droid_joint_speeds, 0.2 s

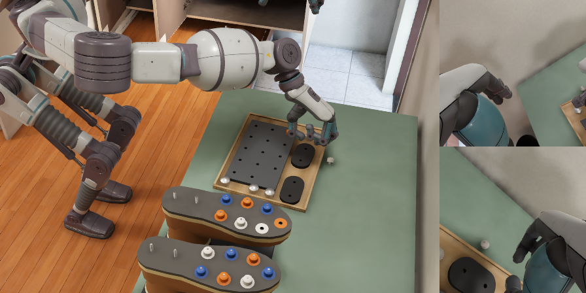R joints -30 137 59 95 67 -66 63, 877 -279 90, -6 -23 -97, 99 -14 -3, 11, tips 24 36 133, 26 80 135, 9 55 93. L joints 142 27 -75 100 72 -98 70, 760 -24 346, 0 0 -100, -100 0 0, 119, tips 22 14 152, 30 -130 154, 6 -130 154. Torso joints 270. Base. Camera 922 -1332 1052, -19 70 -69, 97 26 0

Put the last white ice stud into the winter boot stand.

[-0.14, 0.27, 0.01, -0.45, 0.30, 0.27, -0.82, 0.90, 0.000, 0.000, 0.000, 0.000, 0.000, 0.000, 0.000, 0.000, 0.000, 0.00, 0.00, 0.00, 0.00, 0.00, 0.00, 0.00, 0.00, 0.000, 0.000, 0.000, 0.000, 0.000, 0.000, 0.000, 0.000, 0.000, 0.000, 0.000, 0.000, 0.00]
